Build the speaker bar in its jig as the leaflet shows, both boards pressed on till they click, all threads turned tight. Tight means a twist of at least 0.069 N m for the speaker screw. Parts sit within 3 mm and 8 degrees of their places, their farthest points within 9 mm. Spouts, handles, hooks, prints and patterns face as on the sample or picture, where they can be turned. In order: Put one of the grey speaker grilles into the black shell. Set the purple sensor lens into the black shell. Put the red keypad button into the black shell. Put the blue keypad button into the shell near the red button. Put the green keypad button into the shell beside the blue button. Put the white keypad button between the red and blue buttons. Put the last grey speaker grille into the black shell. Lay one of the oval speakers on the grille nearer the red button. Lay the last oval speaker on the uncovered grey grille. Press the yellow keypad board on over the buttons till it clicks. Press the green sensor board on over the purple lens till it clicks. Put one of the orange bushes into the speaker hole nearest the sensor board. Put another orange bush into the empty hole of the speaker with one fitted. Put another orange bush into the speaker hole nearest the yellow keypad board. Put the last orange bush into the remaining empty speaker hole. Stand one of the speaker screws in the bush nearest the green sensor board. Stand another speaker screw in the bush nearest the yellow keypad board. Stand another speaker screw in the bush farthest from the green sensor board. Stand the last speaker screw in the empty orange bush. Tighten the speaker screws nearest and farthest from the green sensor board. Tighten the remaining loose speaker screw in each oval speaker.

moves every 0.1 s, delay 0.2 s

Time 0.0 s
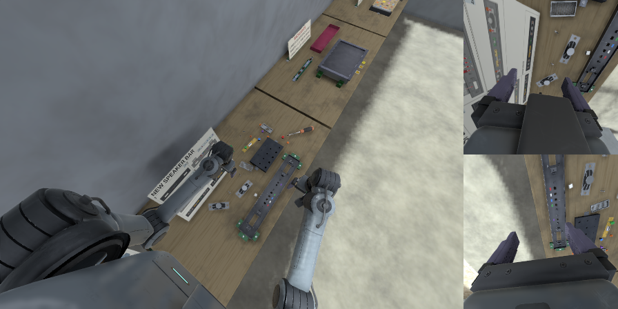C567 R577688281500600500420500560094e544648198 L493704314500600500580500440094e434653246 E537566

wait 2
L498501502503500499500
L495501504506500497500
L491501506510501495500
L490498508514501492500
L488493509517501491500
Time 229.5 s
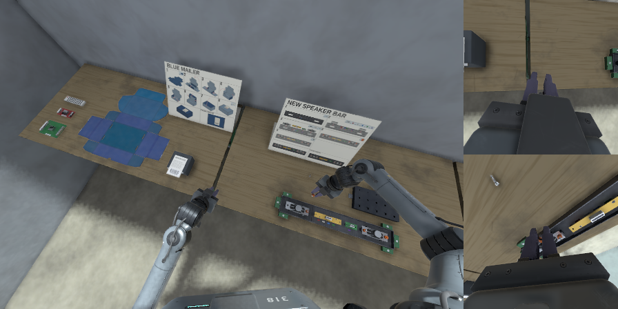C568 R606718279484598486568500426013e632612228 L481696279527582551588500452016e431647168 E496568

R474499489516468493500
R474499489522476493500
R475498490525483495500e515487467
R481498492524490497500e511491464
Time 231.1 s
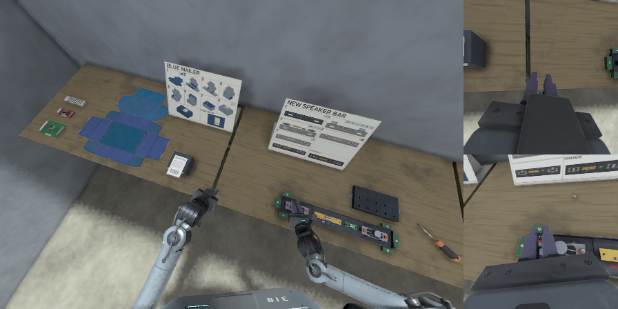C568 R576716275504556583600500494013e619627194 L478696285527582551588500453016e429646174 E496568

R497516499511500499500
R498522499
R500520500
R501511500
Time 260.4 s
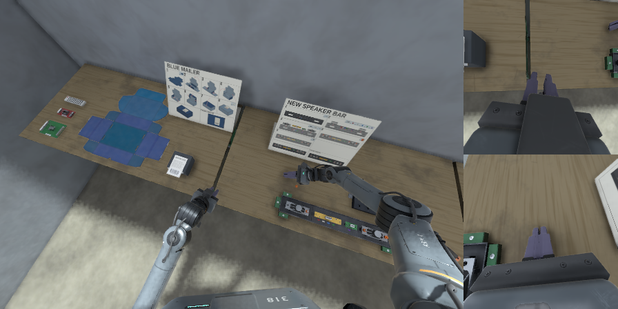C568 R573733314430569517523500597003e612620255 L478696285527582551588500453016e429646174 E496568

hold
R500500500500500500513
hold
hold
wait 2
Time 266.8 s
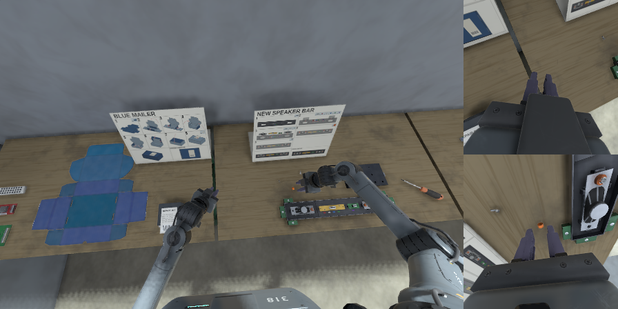C568 R590724294481598499502500400028e625622233 L481696284527582551588500453016e432646172 E496568

R500505500
R500503501
R500502501
R500502500
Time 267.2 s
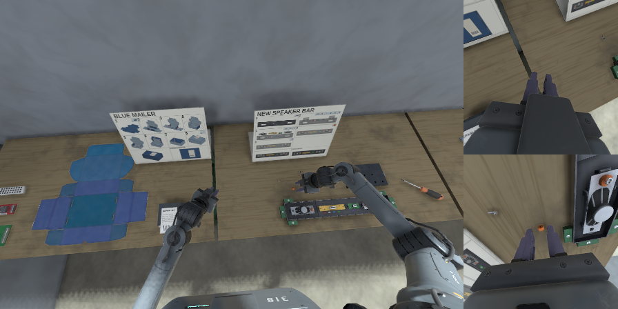C568 R590727294481598499502500400028e624623233 L481696284527582551588500453016e432646172 E496568

R500501500500499500500
hold
R500500500
hold
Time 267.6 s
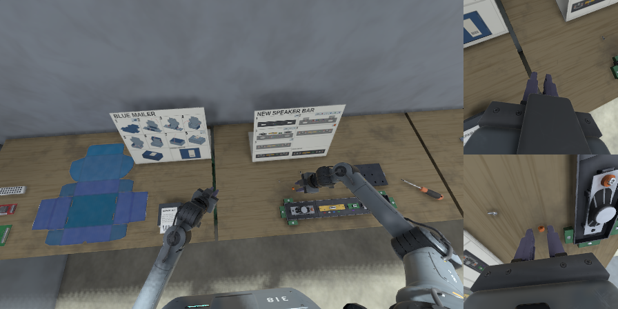C568 R590727294481598499502500400028e624624233 L481696284527582551588500453016e432646172 E496568

hold
R500507501501496499500
R499514501501493499500
R498514501500494500500
R500511501500497500500
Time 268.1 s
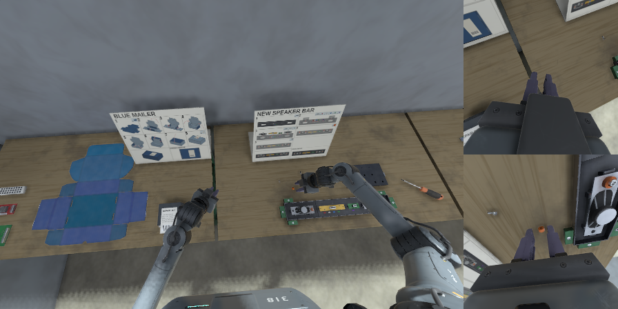C568 R590729294482598499505500400028e623624234 L481696284527582551588500453016e432646172 E496568

R501510500
R500510500
R499508500
R500505500
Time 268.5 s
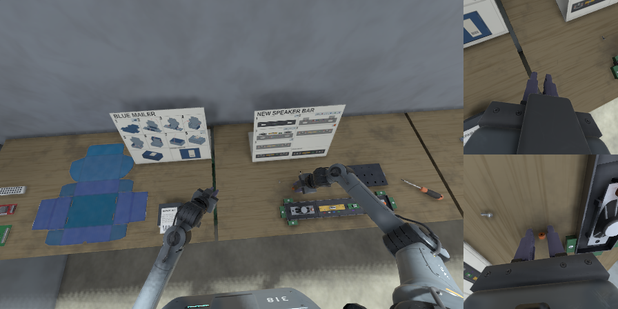C568 R590734295482598498511500401028e620626236 L481696284527582551588500453016e432646172 E496568

hold
hold
R501501500500500500481
hold
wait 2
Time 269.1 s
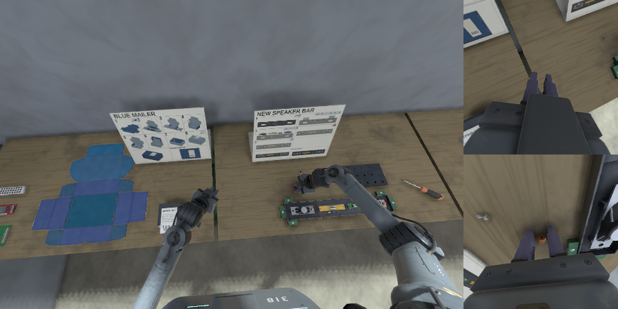C568 R590736295482598498511500401028e619627236 L481696284527582551588500453016e432646172 E496568

hold
hold
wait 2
R499493500
R499482499500499500500
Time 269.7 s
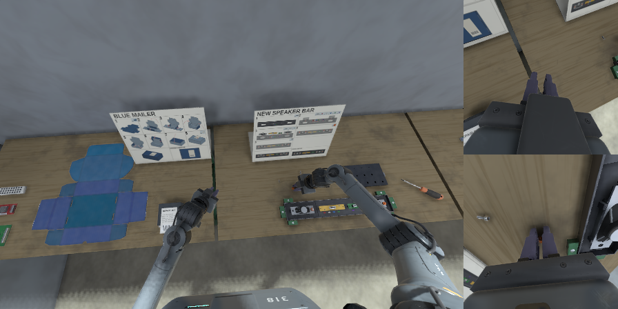C568 R590736295482598498511500401013e619627236 L481696284527582551588500453016e432646172 E496568

R500469499500498500500
R500461499500496500500
R499469496500487499500
R498483492500477498500
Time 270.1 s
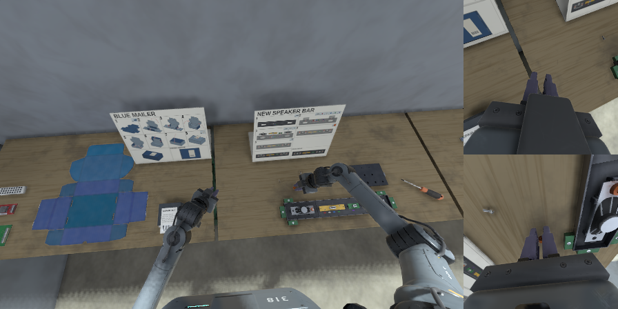C568 R590729294482598499512501401013e623624235 L481696284527582551588500453016e432646172 E496568

R496492489501470497500
R496496488502465495500
R496499486504463492500
R496499486507464491500
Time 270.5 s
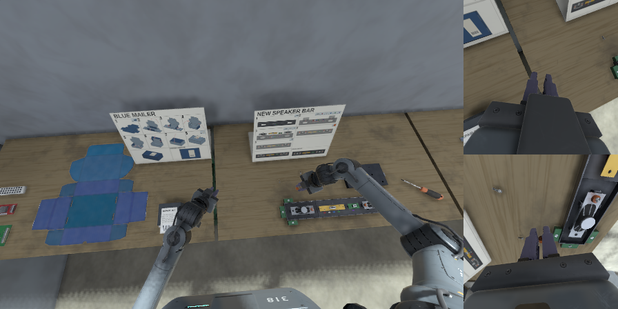C568 R589719292486599495542501409013e627619235 L481696284527582551588500453016e432646172 E496568

R495499485510465491500
R496499485514466491500
R496499486517469493500
R495499486518472494500e519482471
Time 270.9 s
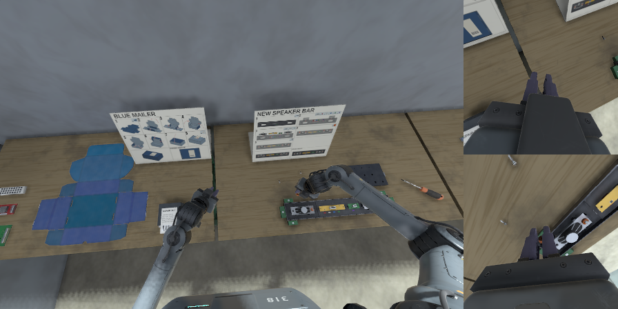C568 R587719285501600502584500445013e630616234 L481696284527582551588500453016e432646172 E496568

R496499487519476496500e515486466
R496499488519480498500e511489465
R498498490520483499500e506494467
R498498490522484500500e502500468
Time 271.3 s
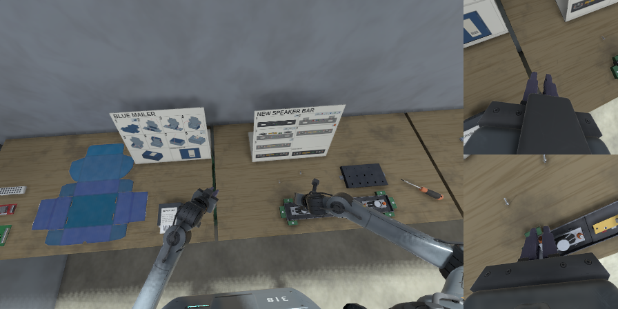C568 R585718280505597525598500481013e638609222 L481696284527582551588500453016e432646172 E496568

R498499489525484501500e498505472
R498499489528485503500e494509475
R498498489529487504500
R498498489528489505500
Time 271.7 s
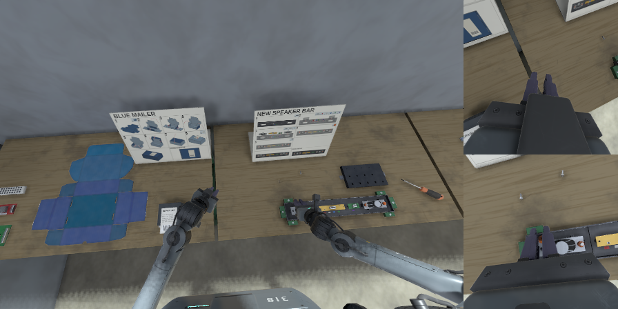C568 R586718275493582557599501511013e642609210 L484696285527582551588500453016e435647173 E496568

R497499489527491507500
R497499490527493508500
R497499490526496508500
R497503491521498506500
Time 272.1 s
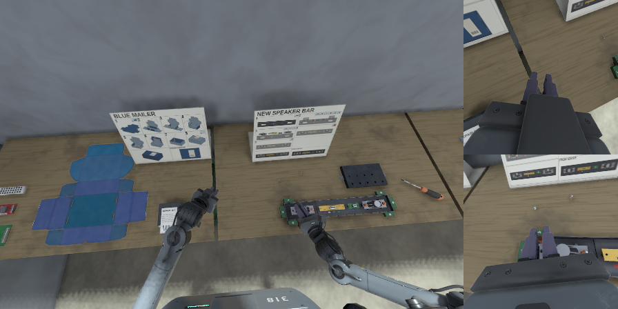C568 R582717269476551582596500528013e633616200 L481696284527582551588500453016e432646172 E496568

R497510494514498504500
R499518498508499503500
R500524500
R500518500
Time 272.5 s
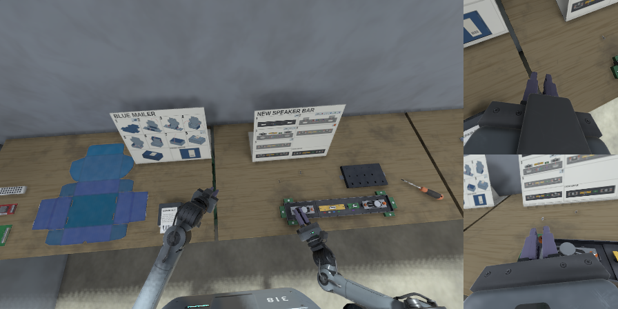C568 R581719265468521592594499533013e618631192 L481696284527582551588500453016e432646172 E496568

hold
R502501500
hold
hold
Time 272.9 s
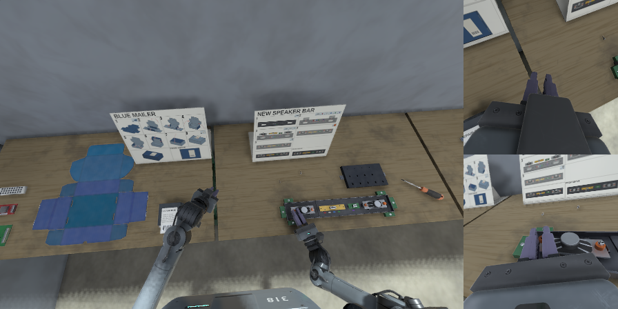C568 R581726265467518593594500533013e608638192 L481696284527582551588500453016e432646172 E496568

hold
R500502500500502500500
R500503500500505500500
R499503500500506500500
